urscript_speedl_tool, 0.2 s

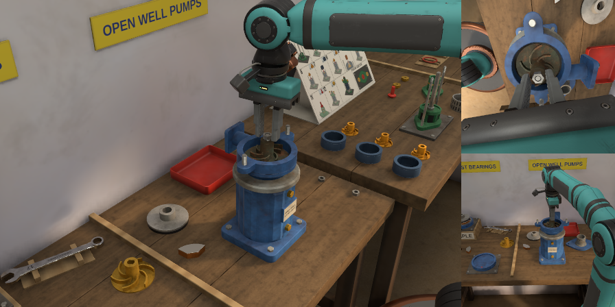R 71 471 843, 0 100 0, -85 0 52, 26. Camera 1480, 0 53 85, 100 1 0

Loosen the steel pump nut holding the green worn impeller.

speedl(in_tool([0.001, -0.003, 0.001, 0.00, 0.01, 2.02]), a=5)
rq_move(195)
